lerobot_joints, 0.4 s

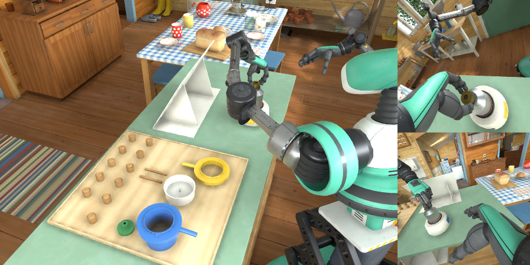R joints 75 40 -30 67 -78 80 -172, 637 -201 202, -28 71 -65, 92 39 4, 96, tips 15 -12 123, 21 106 124, 4 106 125, -13 107 122, -28 104 102. L joints 109 21 -80 49 118 -86 -61, 637 78 182, -1 1 -100, 1 100 1, 32, tips 19 -22 125, 24 -69 125, 6 -69 125, -10 -43 56, -22 -42 51. Torso joints 167. Base. Camera -385 715 858, 73 -27 -63, -35 -94 0
{"right_j1.pos": 75.5, "right_j2.pos": 40.3, "right_j3.pos": -30.5, "right_j4.pos": 66.8, "right_j5.pos": -78.3, "right_j6.pos": 80.2, "right_j7.pos": -172.5, "right_grip.pos": 100, "right_thumb_x.pos": 15.0, "right_thumb_y.pos": -12.0, "right_thumb_z.pos": 123.1, "right_index_x.pos": 21.1, "right_index_y.pos": 105.7, "right_index_z.pos": 124.2, "right_middle_x.pos": 4.0, "right_middle_y.pos": 106.2, "right_middle_z.pos": 125.3, "right_ring_x.pos": -12.5, "right_ring_y.pos": 106.7, "right_ring_z.pos": 121.6, "right_little_x.pos": -28.1, "right_little_y.pos": 104.4, "right_little_z.pos": 102.2, "left_j1.pos": 108.7, "left_j2.pos": 21.4, "left_j3.pos": -80.0, "left_j4.pos": 48.6, "left_j5.pos": 118.2, "left_j6.pos": -85.6, "left_j7.pos": -61.2, "left_grip.pos": 33, "left_thumb_x.pos": 18.7, "left_thumb_y.pos": -22.2, "left_thumb_z.pos": 124.6, "left_index_x.pos": 23.9, "left_index_y.pos": -68.9, "left_index_z.pos": 124.9, "left_middle_x.pos": 6.3, "left_middle_y.pos": -69.4, "left_middle_z.pos": 125.3, "left_ring_x.pos": -10.0, "left_ring_y.pos": -43.4, "left_ring_z.pos": 55.8, "left_little_x.pos": -21.8, "left_little_y.pos": -41.9, "left_little_z.pos": 51.0, "t1.pos": 167.0, "forward.pos": 0.0, "left.pos": 0.0, "turn_left.pos": 0.0}

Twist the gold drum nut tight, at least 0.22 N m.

{"right_j1.pos": 75.5, "right_j2.pos": 40.3, "right_j3.pos": -30.5, "right_j4.pos": 66.8, "right_j5.pos": -78.3, "right_j6.pos": 80.2, "right_j7.pos": -172.5, "right_grip.pos": 100, "right_thumb_x.pos": 14.9, "right_thumb_y.pos": -11.9, "right_thumb_z.pos": 123.1, "right_index_x.pos": 21.1, "right_index_y.pos": 105.6, "right_index_z.pos": 124.3, "right_middle_x.pos": 3.9, "right_middle_y.pos": 106.2, "right_middle_z.pos": 125.3, "right_ring_x.pos": -12.6, "right_ring_y.pos": 106.7, "right_ring_z.pos": 121.6, "right_little_x.pos": -28.2, "right_little_y.pos": 104.3, "right_little_z.pos": 102.2, "left_j1.pos": 114.8, "left_j2.pos": 36.0, "left_j3.pos": -90.3, "left_j4.pos": 80.3, "left_j5.pos": 98.2, "left_j6.pos": -61.8, "left_j7.pos": 0.5, "left_grip.pos": 41, "left_thumb_x.pos": 15.0, "left_thumb_y.pos": -18.8, "left_thumb_z.pos": 124.6, "left_index_x.pos": 24.0, "left_index_y.pos": -73.7, "left_index_z.pos": 125.9, "left_middle_x.pos": 6.3, "left_middle_y.pos": -74.3, "left_middle_z.pos": 125.3, "left_ring_x.pos": -10.0, "left_ring_y.pos": -39.4, "left_ring_z.pos": 61.4, "left_little_x.pos": -21.8, "left_little_y.pos": -40.9, "left_little_z.pos": 55.0, "t1.pos": 166.4, "forward.pos": 0.0, "left.pos": 0.0, "turn_left.pos": 0.0}
